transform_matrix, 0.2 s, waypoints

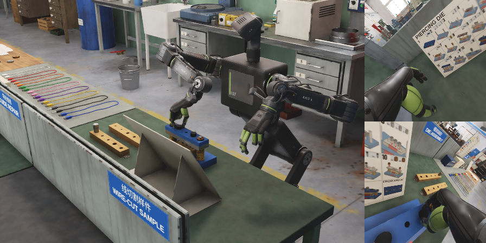R 439 -43 143, 1 0 -100, 59 -81 0, 8, tips 9 31 124, 18 63 125, 6 45 63, -10 43 56, -22 42 51. L 439 396 210, 0 0 -100, -100 -1 0, 68, tips 15 -5 124, 24 -88 126, 6 -89 125, -10 -40 66, -21 -39 59. Base. Camera 1504 1344 939, -56 -72 -41, -78 63 -3
right matrix: 0.807 0.591 0.013 0.439 0.591 -0.807 0.003 -0.043 0.012 0.005 -1.000 0.143; gripper: 0.008; thumb: 0.009 0.031 0.124; index: 0.018 0.063 0.125; middle: 0.006 0.045 0.063; ring: -0.010 0.043 0.056; little: -0.022 0.042 0.051
left matrix: 0.011 -1.000 -0.003 0.439 -1.000 -0.011 0.000 0.396 0.000 0.003 -1.000 0.210; gripper: 0.068; thumb: 0.015 -0.005 0.124; index: 0.024 -0.088 0.126; middle: 0.006 -0.089 0.125; ring: -0.010 -0.040 0.066; little: -0.021 -0.039 0.059
base: 0.000 0.000 0.000

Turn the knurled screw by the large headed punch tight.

right matrix: 0.834 0.551 0.007 0.439 0.551 -0.834 -0.006 -0.045 0.002 0.009 -1.000 0.143; gripper: 0.000; thumb: 0.028 0.071 0.104; index: 0.022 0.031 0.109; ring: -0.010 0.043 0.055; little: -0.022 0.042 0.050
left matrix: 0.011 -1.000 -0.004 0.439 -1.000 -0.011 0.001 0.396 -0.001 0.004 -1.000 0.209; index: 0.024 -0.089 0.125
